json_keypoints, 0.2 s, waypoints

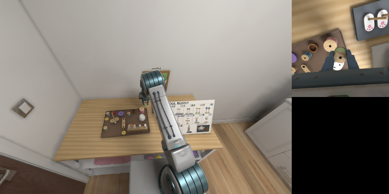R 656 105 896, -1 -1 -100, -19 -98 1, 30. Base. Camera 5 145 1617, 71 -5 -70, -7 -100 0
{"arm": {"points": [657.0, 106.1, 1016.3, 660.6, 129.7, 896.1, 651.2, 81.1, 896.5]}, "base": [0.0, 0.0, 0.000]}

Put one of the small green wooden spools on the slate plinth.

{"arm": {"points": [679.6, 57.8, 1036.8, 679.8, 66.9, 916.7, 677.4, 47.0, 916.8]}}
